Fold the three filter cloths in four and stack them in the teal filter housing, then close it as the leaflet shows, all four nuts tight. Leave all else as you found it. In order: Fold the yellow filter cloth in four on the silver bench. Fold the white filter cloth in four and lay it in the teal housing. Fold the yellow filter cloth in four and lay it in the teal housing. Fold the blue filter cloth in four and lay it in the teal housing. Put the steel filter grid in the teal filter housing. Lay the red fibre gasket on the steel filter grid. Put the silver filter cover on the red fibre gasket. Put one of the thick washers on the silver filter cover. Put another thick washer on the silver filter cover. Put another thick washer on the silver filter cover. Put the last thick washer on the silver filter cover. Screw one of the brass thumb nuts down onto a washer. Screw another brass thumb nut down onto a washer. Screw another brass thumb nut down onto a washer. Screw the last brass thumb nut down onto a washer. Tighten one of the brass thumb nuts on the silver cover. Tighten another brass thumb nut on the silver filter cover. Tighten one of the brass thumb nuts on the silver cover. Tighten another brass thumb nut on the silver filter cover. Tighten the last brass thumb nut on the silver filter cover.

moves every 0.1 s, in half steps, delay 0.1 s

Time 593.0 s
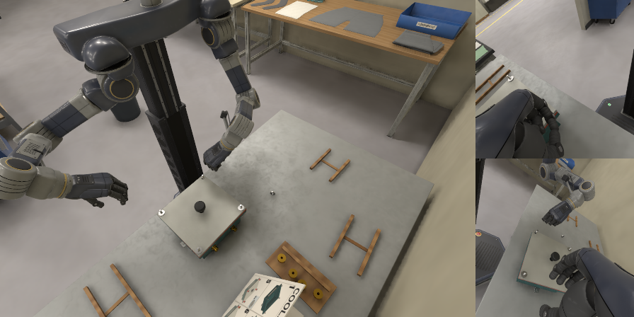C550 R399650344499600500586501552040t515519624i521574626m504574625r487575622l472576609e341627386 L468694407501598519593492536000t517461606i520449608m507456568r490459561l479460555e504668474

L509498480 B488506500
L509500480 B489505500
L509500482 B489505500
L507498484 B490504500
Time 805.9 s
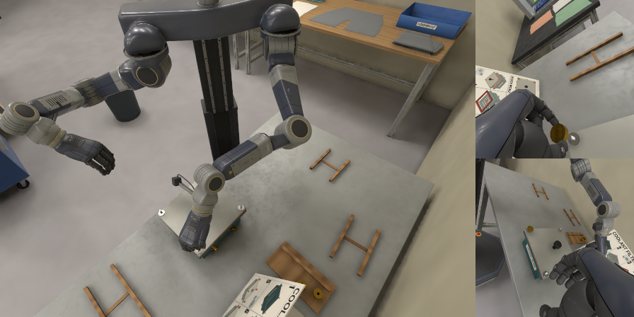C550 R382650375499600500600501494040t515519624i521574626m504574625r487575622l472576609e359627444 L456688324500600500548500588013t515473624i515434625m506455562r490458556l478458550e536637389

hold
L500500504
L500504502
L502508502
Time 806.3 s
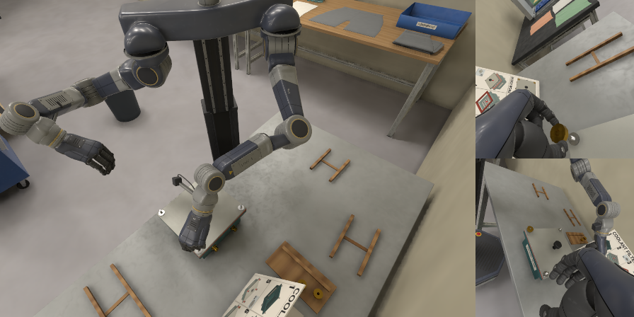C550 R382650376499600500600501494040t515519624i521574626m504574625r487575622l472576609e359627444 L456688324500600500548500588013t515473624i515434625m506455562r490458556l478458550e536638389

L502510502
L502512502
L502512504
L502512504
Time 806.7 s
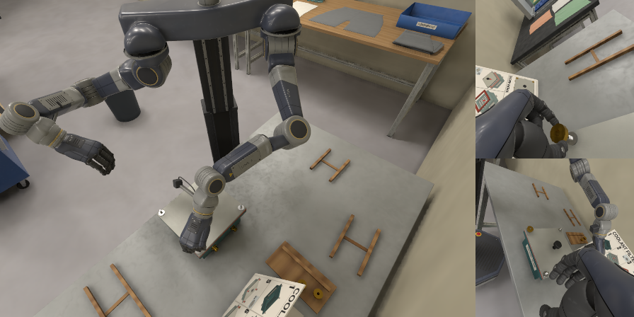C550 R382650375499600500600501494040t515519624i521574626m504574625r487575622l472576609e359627444 L456691324500600500548500588013t515473624i515434625m506455562r490458556l478458550e535639390

L500512502
L500510502
L502506502
hold
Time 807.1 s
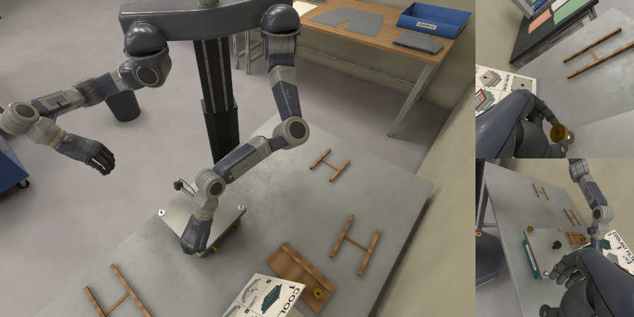C550 R382650375499600500600501494040t515519624i521574626m504574625r487575622l472576609e359627444 L456694324500600500548500588013t515473624i515434625m506455562r490458556l478458550e535640391

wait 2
L502498504
L502502504
L502504502
L502504502
